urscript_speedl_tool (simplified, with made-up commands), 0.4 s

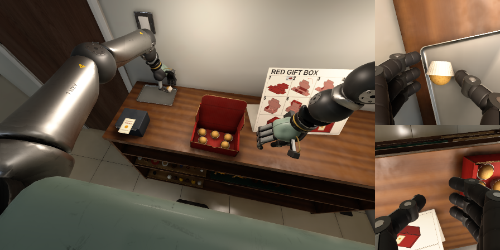R 302 471 247, -12 99 11, -97 -14 20, 31, tips 0 -25 145, 23 24 147, 0 24 147, -23 24 147. L -112 556 670, 30 95 12, -43 25 -87, 46, tips 0 33 145, 23 -31 146, 0 -31 147, -23 -30 146. Base. Head 11 55. Camera 605, 0 82 57, 100 0 0

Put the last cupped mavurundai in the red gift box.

right: speedl(in_tool([0.000, 0.000, 0.000, 0.00, 0.00, 0.00]), a=5)
right: rq_move(192)
right: set_thumb([0.000, 0.000, 0.000])
right: set_index([0.000, 0.000, 0.000])
right: set_middle([0.000, 0.000, 0.000])
right: set_ring([0.000, 0.000, 0.000])
left: speedl(in_tool([-0.006, 0.009, 0.035, 0.00, 0.00, 0.00]), a=5)
left: rq_move(161)
left: set_thumb([0.000, 0.000, 0.000])
left: set_index([0.000, 0.000, 0.000])
left: set_middle([0.000, 0.000, 0.000])
left: set_ring([0.000, 0.000, 0.000])
set_base([0.000, 0.000, 0.000])
set_head([0.00, 0.00])
